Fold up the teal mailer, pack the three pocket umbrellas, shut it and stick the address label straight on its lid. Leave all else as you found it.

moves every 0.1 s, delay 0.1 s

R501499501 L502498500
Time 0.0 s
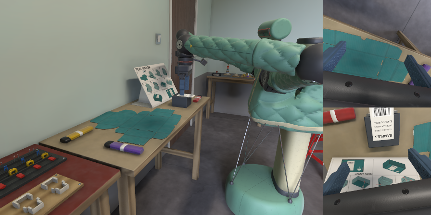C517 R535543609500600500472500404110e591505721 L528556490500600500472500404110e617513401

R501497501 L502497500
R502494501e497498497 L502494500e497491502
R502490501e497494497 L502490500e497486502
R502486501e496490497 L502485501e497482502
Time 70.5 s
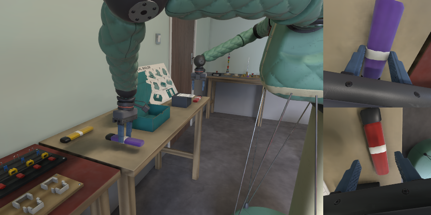C517 R570586638500600500594500466063e684476651 L463593443493599488457487411043e493476343

L517480547502529500500e484494534
L515483548502530500500e485493536
L515485550501531501500e484493541
L515485549501530502500e485493543
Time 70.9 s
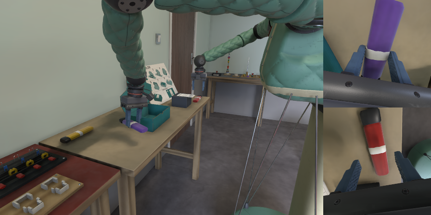C517 R570586638500600500594500466063e684476651 L470586463490599494424488436043e488471354

Re492499502 L515488550501530503500e486495545
L514491551501530503500e487498548
L514493552500530503500e488498549
L513492552500530504500e490498551
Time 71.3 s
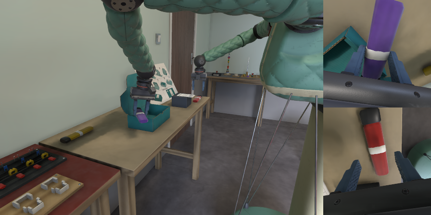C517 R570586638500600500594500466063e684476651 L475582485485599500404485475043e482468371

L513496551500530504500e492499552
Re491499502 L514498552499531504500e493499554
L514499552499531505500e495499555
L513501547499528505500e497500550
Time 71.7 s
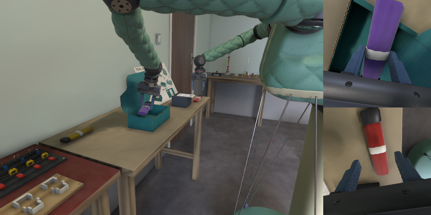C517 R570585638500600500594500466063e685477651 L481580508481598506404480518043e478465391

L509502528499517504500
L503498510500506502500
hold
hold
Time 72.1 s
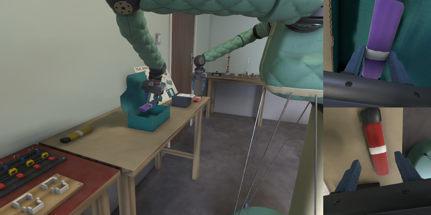C517 R570586638500600500594500466063e684476651 L483582518478597509411476538043e478465404

hold
R501515500500501500500 L498512501
R501531501500502500500 L494527503
R501535501500502500500 L492537503
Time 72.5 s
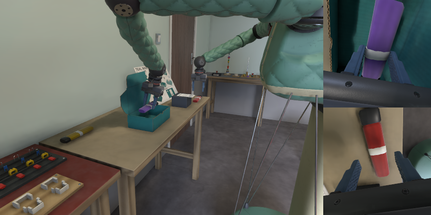C517 R571590638500600500594500465063e683476652 L483585518478597510411476538043e478466405

R501530499500502500500 L491538503e500528516
R502523499e479505504 L494531502e501522515
R502517498e479502503 L496520500
R500507498e483498503 L498506500
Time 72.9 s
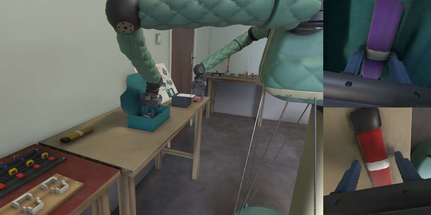C517 R570602639500600500593500463063e677479653 L479600520478597509411476538043e478477409

L501504498
hold
hold
hold
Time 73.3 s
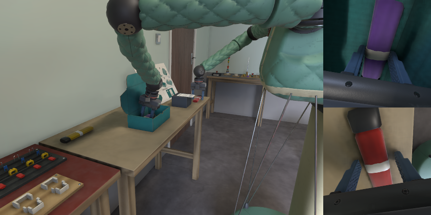C517 R571604638500600500593500463063e675478653 L479602520478597510411476538043e478478410

hold
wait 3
R501498499500500500460 L501499499500500500510
R500498499500500500460 L501499499500500500509
R500498499500500500460
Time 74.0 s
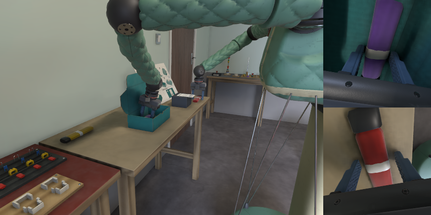C517 R570604638500600500593500463054e675478653 L479602520478597509411476538054e478478410

R500498499500500500460
R501498499500500500490
R501498499500500500490
R501498498500500500490 L503486497
L508465495
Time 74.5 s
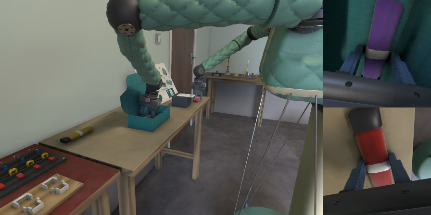C517 R570604638500600500593500463042e675478653 L479602520478597509411476538052e478478410

R500485498e491500501 L510449491e499470489
R500463498e509496498 L510448485e500468485
R496446493500499500500 L502458474501497500500e501474473
R491443486500498500500 L492476459501493499500e502487460
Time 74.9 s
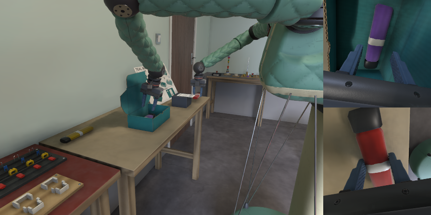C517 R570595638500600500593500463042e678477653 L482582516478597510411476538052e478466403

R483449478500497499500 L483489449502488497500e504496452
R478458470500496499500 L478494446502483495500e506501452
R473466463500495499500 L475495448502480494500e508503451
R472475458499494499500 L473495451502480494500e509503456
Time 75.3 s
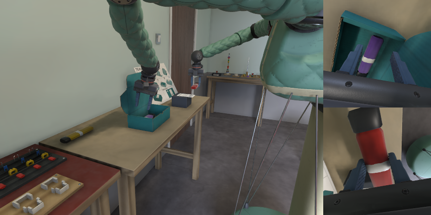C517 R562575628501600500595499468042e679475653 L475577495481598508404480518052e480462382

R472484455499493499500 L469497456501482495500e509504463
R471489452499493500500 L463497460500485495500e507502473
R471495450499493500500 L458502467499490495500
R469496450500494500500 L451502477499497496500
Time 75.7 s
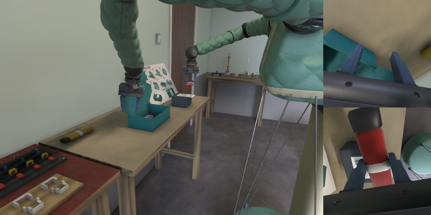C517 R550570609502600499597498477042e663474655 L460577478487599506401487494052e484463365

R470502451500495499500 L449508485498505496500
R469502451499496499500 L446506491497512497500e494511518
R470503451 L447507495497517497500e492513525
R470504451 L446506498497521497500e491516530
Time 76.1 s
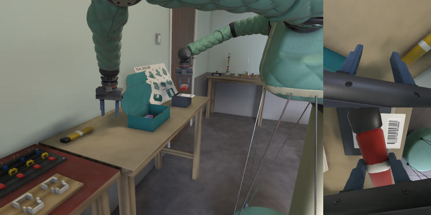C517 R537571588503600498599496484042e638473655 L438580472493600503400493505052e484466364

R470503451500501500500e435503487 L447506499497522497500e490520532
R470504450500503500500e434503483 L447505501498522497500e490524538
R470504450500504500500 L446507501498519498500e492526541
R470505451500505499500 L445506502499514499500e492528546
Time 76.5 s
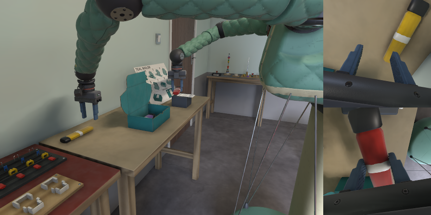C517 R524574568504600498598496481042e613475650 L415583472500600501406500535052e481472375

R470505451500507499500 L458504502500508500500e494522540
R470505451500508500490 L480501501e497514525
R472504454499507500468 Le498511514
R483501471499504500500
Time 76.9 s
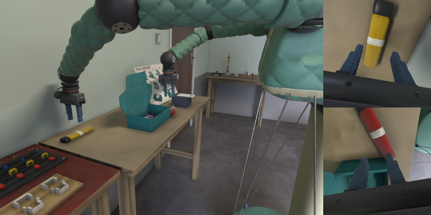C517 R511576548505600498596495472027e589477640 L401586473501600500410501544052e479477386

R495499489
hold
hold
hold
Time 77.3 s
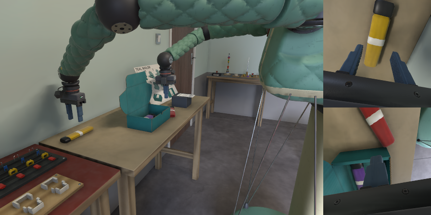C517 R508577543505600497595494470000e582479636 L401585473500600501410500544052e479477385

hold
R509507514501491502540
R517515528501483503540
R522519536501479504540
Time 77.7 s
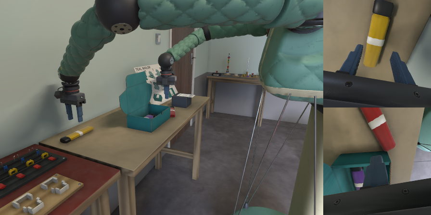C517 R510579547504600498597496478000e584479637 L401586473500600501410500544052e479478385

R521518534501480504540e526502513
R513511521501488502540e513502506
R504503507501495500524e500503500 L501499499
Re493502497
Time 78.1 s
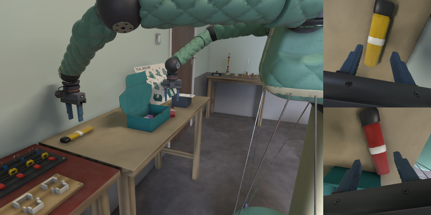C517 R516585558500600499600500500064e596480643 L401585473500600500410500544052e479477385

hold
hold
hold
hold
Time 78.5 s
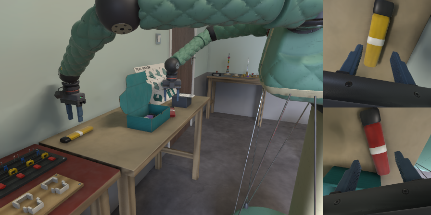C517 R516585558500600500600500501064e595480643 L401585473500600500410500544052e479478385

hold
R501499499
hold
R501499500
hold
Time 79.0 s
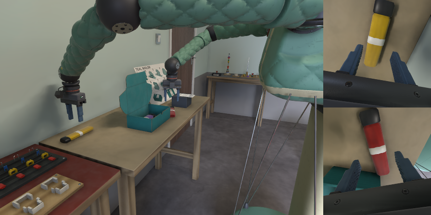C517 R516586558500600500600500500064e595480643 L401585473500600500410500544052e479478385

hold
hold
R501515499
R501531499
R502536500500501500500
